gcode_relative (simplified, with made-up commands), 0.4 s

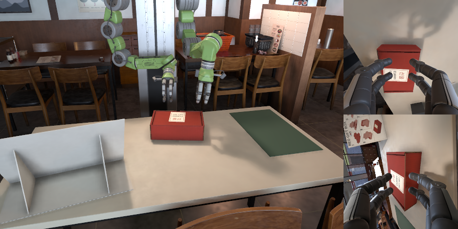R 370 97 131, 84 0 -55, -55 0 -84, 36, tips 19 -26 146, 18 26 147, -18 26 146, -18 -26 146. L 511 268 180, 4 -13 -99, 100 -1 4, 36, tips 19 26 146, 18 -27 147, -18 -26 147, -18 26 147. Base. Camera 1590 172 622, -90 -4 -44, -4 100 -1

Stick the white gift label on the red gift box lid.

T1 G91 G1 X-1.7 Y-7.0 Z7.6 A0.3 B1.4 C-0.3 S36.3
T2 G91 G1 X6.9 Y14.0 Z8.3 A-0.9 B-0.1 C0.3 S36.3
